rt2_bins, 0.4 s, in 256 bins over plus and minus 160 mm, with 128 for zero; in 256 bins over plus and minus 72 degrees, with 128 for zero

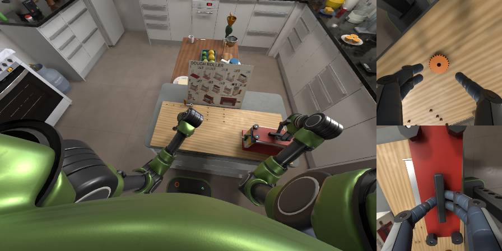R 433 -440 1078, 0 0 -100, -100 6 0, 9, tips 0 -11 144, 12 16 146, -12 15 146. L 445 70 974, -1 -3 -100, 67 74 -3, 62, tips 0 40 145, 12 -39 147, -12 -39 147. Base. Head 8 62. Camera 97 3 1696, 46 7 -88, 13 -99 0

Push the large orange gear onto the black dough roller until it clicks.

0 128 128 128 128 128 128 255 128 128 128 128 128 128 128 128 128 128 128 127 129 128 128 129 128 128 128 128 128 128 128 128 128 128 128 128 128 128
